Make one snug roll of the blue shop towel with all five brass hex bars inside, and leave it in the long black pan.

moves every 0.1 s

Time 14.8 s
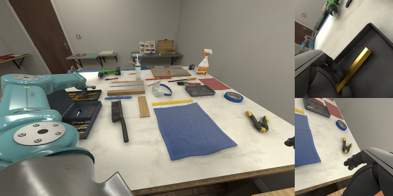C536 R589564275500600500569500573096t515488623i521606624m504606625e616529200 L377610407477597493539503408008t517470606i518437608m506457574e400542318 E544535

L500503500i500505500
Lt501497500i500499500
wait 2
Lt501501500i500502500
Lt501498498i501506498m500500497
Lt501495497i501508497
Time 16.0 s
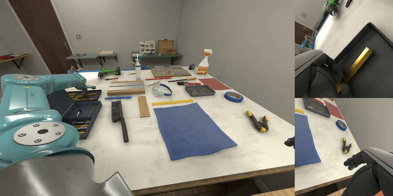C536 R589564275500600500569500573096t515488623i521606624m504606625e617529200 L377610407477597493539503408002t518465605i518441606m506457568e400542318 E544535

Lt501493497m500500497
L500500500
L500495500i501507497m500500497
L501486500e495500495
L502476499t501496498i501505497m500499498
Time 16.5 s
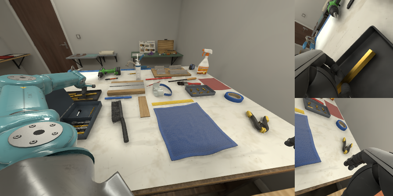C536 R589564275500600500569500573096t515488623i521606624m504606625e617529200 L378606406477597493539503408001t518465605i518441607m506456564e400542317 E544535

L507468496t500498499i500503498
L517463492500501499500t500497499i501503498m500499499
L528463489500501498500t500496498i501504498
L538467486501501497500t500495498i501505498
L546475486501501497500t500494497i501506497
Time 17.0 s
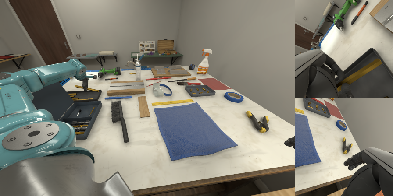C536 R589564275500600500569500573096t515488623i521606624m504606625e617529200 L391589401479598495537503407002t518465606i518441608m506455563e395538310 E544535

L551484486501502497500t500493497
L554492488500502496500i501507496
L555497488500502496500t501492496i502508496
L556500489500502496500
L556500489501502496500i502509496
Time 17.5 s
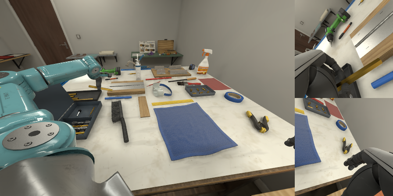C536 R589564275500600500569500573096t515488623i521606624m504606625e617529200 L420586395485599497534502406002t518465606i519441608m506455563e395537311 E544535

L556501489501502496500
L555500488501502496500
L554500487500502496500
L554500486501502496500
L554501484501502496500
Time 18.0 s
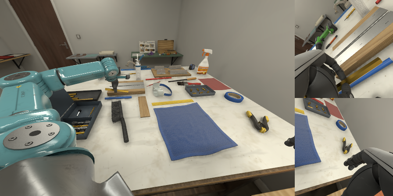C536 R589564275500600500569500573096t515488623i521606624m504606625e617529200 L449586389491600500531502405002t518465606i519442609m506455563e402540319 E544535

L553502481501502496500
L552502479500502496500
L551502478500502496500
L551502477501502496500e525507519
L550503476501501496500e528506519
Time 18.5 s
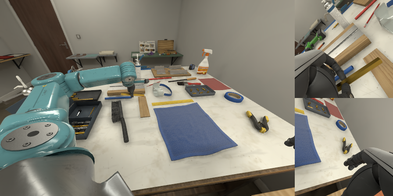C536 R589564275500600500569500573096t515488623i521606624m504606625e617529200 L477587378498600501528502404002t518465606i519442609m506455563e413545329 E544535

L549503475501502496500
L549504474501502496500
L549503472501502496500
L548504471500502496500
L548504471500502496500
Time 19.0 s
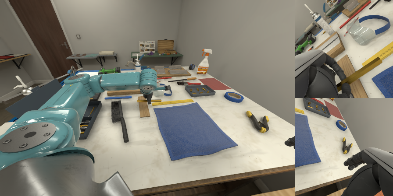C536 R589563275500600500569500573096t515488623i521606624m504606625e617529200 L503589363505600503525502403002t518465606i519442609m506455563e432550339 E544535

L547504471501502496500
L547504469501502496500e546503508
L546505468500502496500e546492506
L546504468501502496500e547486504
L546505468501502496500t501492497i501509494e549483500
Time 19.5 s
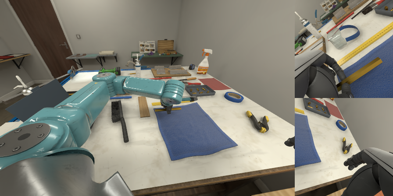C536 R589563275500600500569500573096t515488623i521606624m504606625e617529200 L526592349512599505522502402002t518465606i519442609m506455563e456549343 E544535

L545505468501502496500e550480496
L545504468500502496500e550478492
L543504468500502497500e550477488
L542504469501502497500e549482484
L535504473501502497500e539493485
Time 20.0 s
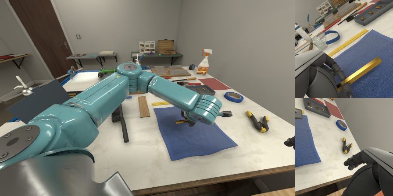C536 R589564275500600500569500573096t515488623i521606624m504606625e616529200 L552595331518598506518503402002t518465607i519442608m506455563e483539338 E544535

L526502480500501497500e527501488
L515501488e515502493
L507500495
hold
hold
hold
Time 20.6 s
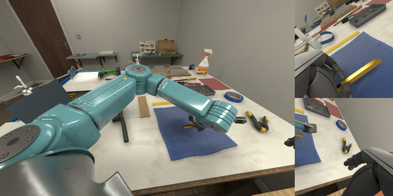C536 R589564275500600500569500573096t515488623i521606624m504606625e617529200 L558596326520598506518502402002t518465607i519442608m506455563e491539335 E544535

L499509501
L499518501500501500500
L499522502
L499521501500501501500
L499517501
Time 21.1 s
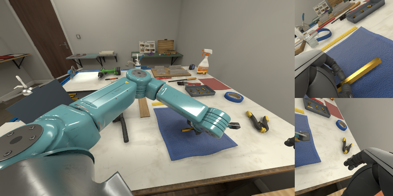C536 R589564275500600500569500573096t515488623i521606624m504606625e617529200 L557604327519598506517502401002t518465607i519442608m506455563e491544335 E544535

L499512500
L500510500
L500509500
hold
L500502500t500494497i501506496
